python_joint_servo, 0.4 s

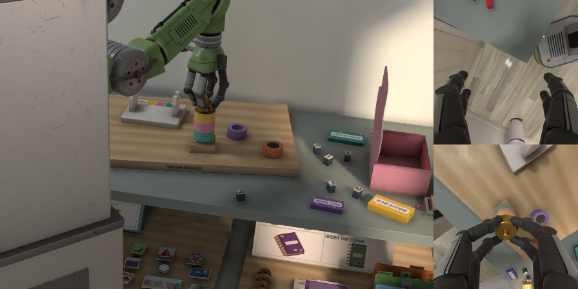R joints 71 -29 97 42 55 -141 59, 205 -565 967, 0 -1 -100, 25 -97 1, 11, tips 21 -12 144, 18 15 145, -18 14 144, -18 -14 145. L joints -24 2 73 38 134 137 133, 527 -24 986, 5 -12 -99, -93 35 -9, 126, tips 18 74 147, 18 -74 147, -18 -74 147, -18 74 147. Torso joints 739. Base. Camera -1071 347 1707, 70 -53 -48, -57 -82 6
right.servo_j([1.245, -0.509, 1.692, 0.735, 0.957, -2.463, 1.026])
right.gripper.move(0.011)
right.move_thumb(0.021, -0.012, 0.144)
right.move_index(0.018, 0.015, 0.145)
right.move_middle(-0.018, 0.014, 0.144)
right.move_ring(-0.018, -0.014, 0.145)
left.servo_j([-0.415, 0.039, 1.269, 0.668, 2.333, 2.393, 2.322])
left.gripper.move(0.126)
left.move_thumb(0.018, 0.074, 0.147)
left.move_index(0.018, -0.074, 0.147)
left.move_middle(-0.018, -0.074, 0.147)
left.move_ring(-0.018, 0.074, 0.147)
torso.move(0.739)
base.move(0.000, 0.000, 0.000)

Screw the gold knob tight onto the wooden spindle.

right.servo_j([1.243, -0.505, 1.683, 0.720, 0.943, -2.444, 1.556])
right.gripper.move(0.001)
right.move_thumb(0.019, 0.010, 0.132)
right.move_index(0.018, -0.020, 0.124)
right.move_middle(-0.018, -0.020, 0.124)
right.move_ring(-0.018, 0.022, 0.124)
left.servo_j([-0.417, 0.043, 1.297, 0.631, 2.337, 2.386, 2.328])
torso.move(0.735)
